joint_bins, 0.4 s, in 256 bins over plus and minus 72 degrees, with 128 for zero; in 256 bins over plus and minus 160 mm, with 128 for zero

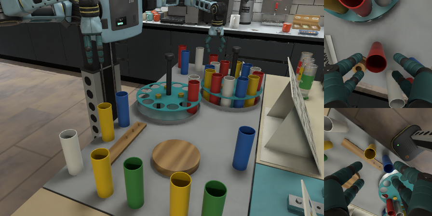R joints 70 101 -49 131 -73 103 74, 309 -369 330, 0 0 -100, -75 66 0, 54, tips 18 -35 131, 19 35 131, -19 35 131, -19 -35 131. L joints 89 85 -95 107 -92 83 -125, 415 417 189, 1 -1 -100, -84 -55 0, 53, tips 19 35 131, 19 -35 131, -19 -35 131, -19 35 131. Torso joints 758. Base. Camera 969 -907 593, -50 71 -50, 82 58 0

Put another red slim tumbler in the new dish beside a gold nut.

128 128 128 128 128 128 128 123 128 128 128 128 128 128 128 128 128 128 128 128 127 129 128 127 128 128 127 122 128 128 128 128 128 128 128 128 128 128 128 128 128 128 128 128
